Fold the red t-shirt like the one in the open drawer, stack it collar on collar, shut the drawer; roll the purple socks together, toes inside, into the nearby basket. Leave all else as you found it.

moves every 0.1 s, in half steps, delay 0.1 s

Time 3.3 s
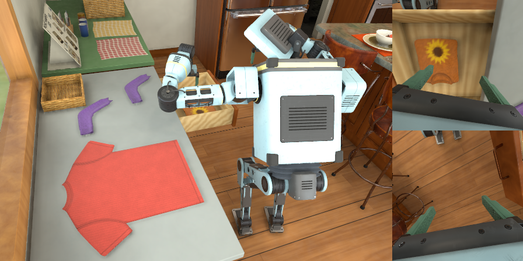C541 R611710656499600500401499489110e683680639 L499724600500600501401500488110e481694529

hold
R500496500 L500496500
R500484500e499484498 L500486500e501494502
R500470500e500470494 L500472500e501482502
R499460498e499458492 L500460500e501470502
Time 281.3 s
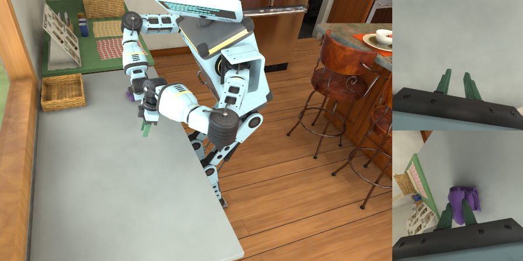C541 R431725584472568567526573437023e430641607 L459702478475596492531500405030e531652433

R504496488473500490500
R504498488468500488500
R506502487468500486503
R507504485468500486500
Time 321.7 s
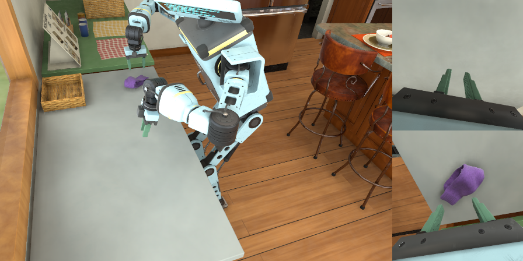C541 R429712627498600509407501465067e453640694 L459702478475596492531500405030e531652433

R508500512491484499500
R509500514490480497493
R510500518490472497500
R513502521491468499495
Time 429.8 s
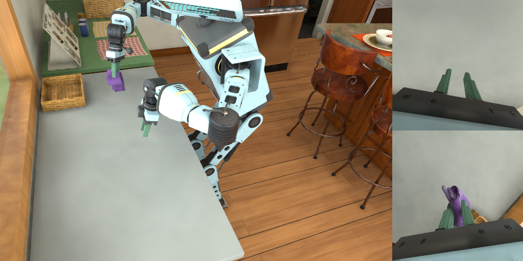C541 R409698578492595470477469408018e435639669 L459702478475596492531500405030e531652433

R475492496501502504500
R469490496499502504500
R464490493499502504500
R459490493500504506500
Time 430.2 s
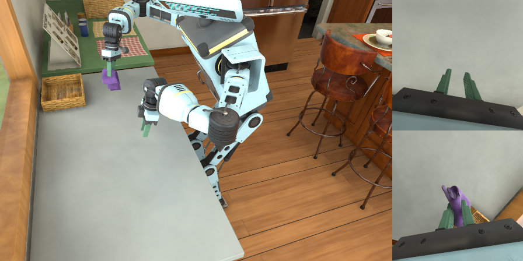C541 R402696577489595471477469408018e433639666 L459702478475596492531500405030e531652433

R455490492
R453490493501504504500
R451490493502504506500
R451492493500502506500e492492477
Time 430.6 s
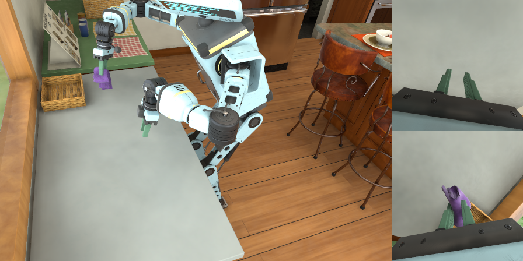C541 R392694575485595472475469408018e432638662 L459702478475596492531500405030e531652433

R452494495500502506500
R452494495500504506500
R451494493499504504500
R451500493501502504500
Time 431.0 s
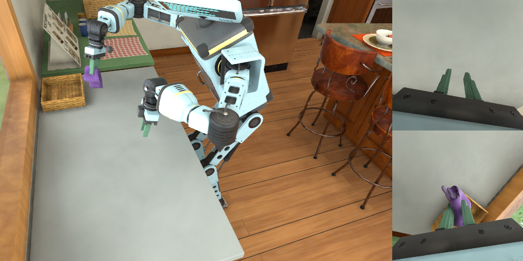C541 R381693574481594472474468409018e430638657 L459702478475596492531500405030e531652433

R453500493502502506500
R452500495500502506500
R453500497499502504500
R452502495499502504500
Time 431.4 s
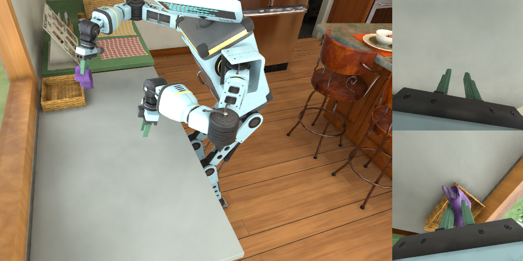C541 R371693572478594473474467409018e428639651 L459702478475596492531500405030e531652433

R452504495499504504500
R452504495501504504500
R452502495501502504500
R453504497499502504500
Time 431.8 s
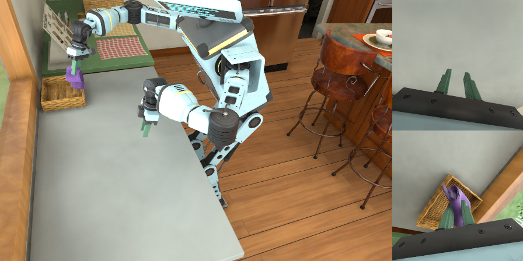C541 R360694571475593474473467409018e427641643 L459702478475596492531500405030e531652433

R451506498500502506500
R451506498
R453508497501502504500
R457508498501502504500
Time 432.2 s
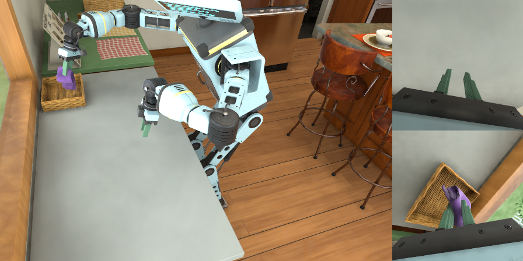C541 R349695571472592474473466410018e426644633 L459702478475596492531500405030e531652433

R461506498
R466506499499502504500
R472506499
R478504499
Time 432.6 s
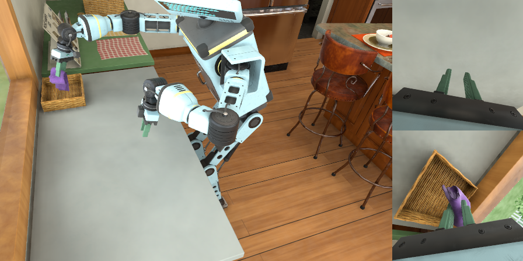C541 R342697570469592474473466410018e427647622 L459702478475596492531500405030e531652433

R485504499
hold
hold
hold
